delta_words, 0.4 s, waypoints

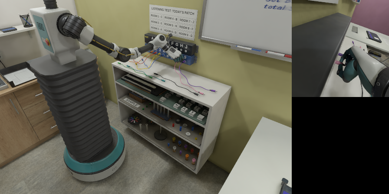R 237 594 1280, 33 92 21, 72 -10 -69, 0, tips 16 36 106, 18 56 109, 6 45 63, -10 43 56, -22 42 50. Base. Camera 1549, -2 58 81, 100 3 0

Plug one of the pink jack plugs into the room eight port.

R left 2 down 1 away 1 tipaway 0t501506497i501493497m500500500r499500499l500500500 B501500501
